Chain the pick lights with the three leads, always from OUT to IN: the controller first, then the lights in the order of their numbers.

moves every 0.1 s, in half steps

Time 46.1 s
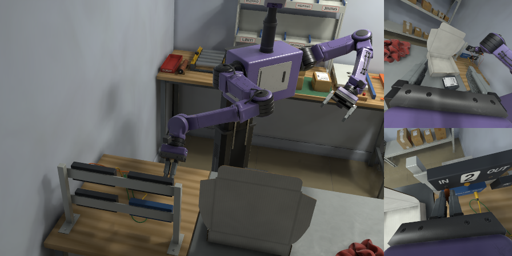C533 R487748547484572432403500523012e576692605 L655708622438525426422469555094e716670739

R496500484
R497500487
hold
hold
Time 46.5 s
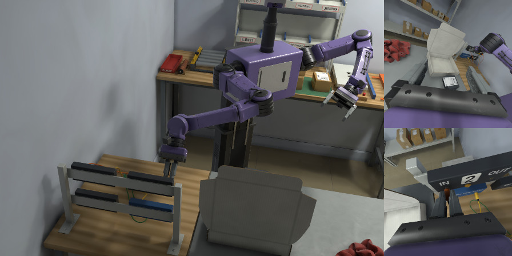C533 R487748546484572433403500523012e575692605 L655708623438525426422469555094e716670739

hold
hold
R495500486
R495502480
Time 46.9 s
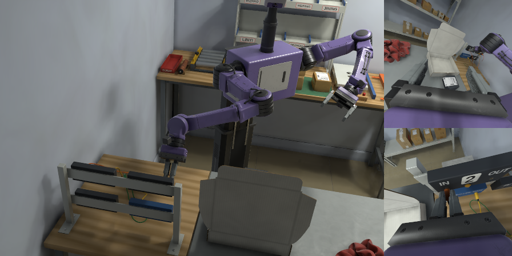C533 R487748546484573433403500523012e575692605 L655708623438525426422469555094e716670739

R494502476
R494504474
hold
hold
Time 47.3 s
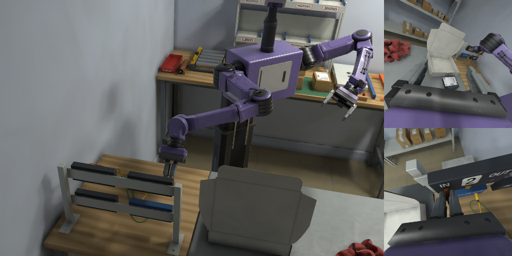C533 R487748545484573434403500523012e574692604 L656708624438525426423469555094e716670739

hold
R495504480
R496502491
R499498502
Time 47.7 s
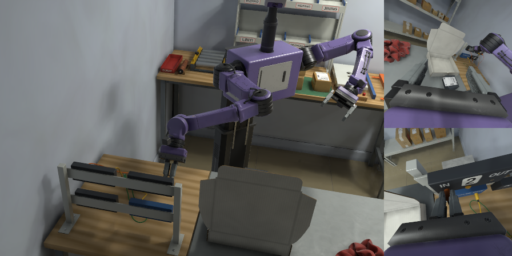C533 R487748545484573434403500523012e574692604 L655708623438525426423469555094e716670739

R499498504
hold
hold
hold
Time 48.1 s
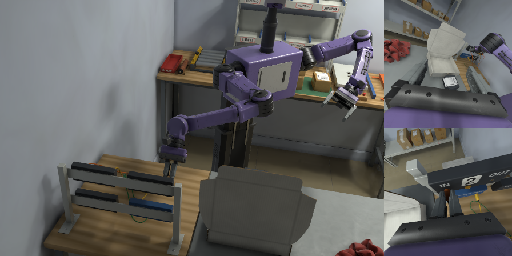C533 R487748545484572433403500523012e575692605 L655709622438525426422469555094e716670739

hold
hold
R501498502500500500522
hold
hold
